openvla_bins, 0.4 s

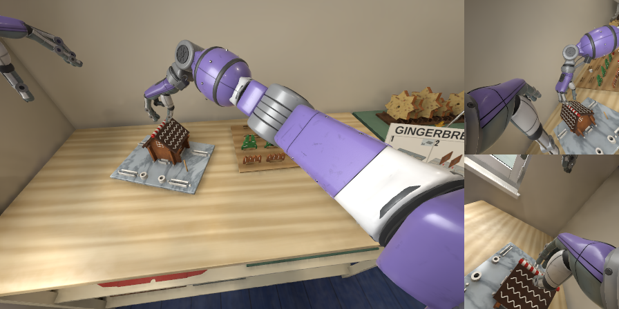R -234 -123 566, -14 70 70, -98 -19 -1, 23, tips 15 27 125, 24 65 125, 6 66 125, -10 41 66. L -376 -162 355, 11 51 85, -40 81 -43, 96, tips 15 12 123, 21 -106 124, 4 -106 125, -13 -107 122. Base. Camera 513, 0 -70 -71

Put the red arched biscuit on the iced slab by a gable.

128 128 128 128 128 128 61 128 128 128 128 128 128 128 128 128 128 128 128 128 128 128 128 128 128 255 128 128 128 128 128 128 128 128 128 128 128 128 105 85 141
